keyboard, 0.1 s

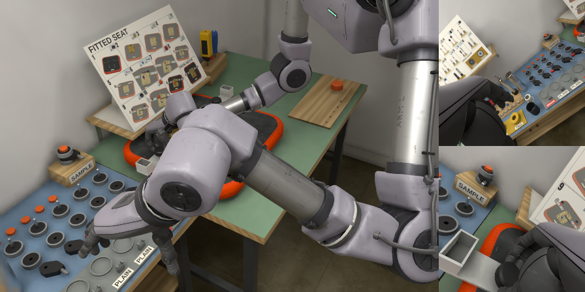R -215 812 1019, 1 100 -1, -78 1 62, 31, tips 15 23 124, 22 69 125, 5 69 125, -12 42 56, -28 40 51. L -131 488 375, -4 100 -8, 87 0 -49, 96, tips 15 12 123, 26 -105 124, 5 -106 125, -16 -106 122, -40 -102 103. Base. Camera 893, -2 62 79, 100 3 0

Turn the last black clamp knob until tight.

R> e12 x15
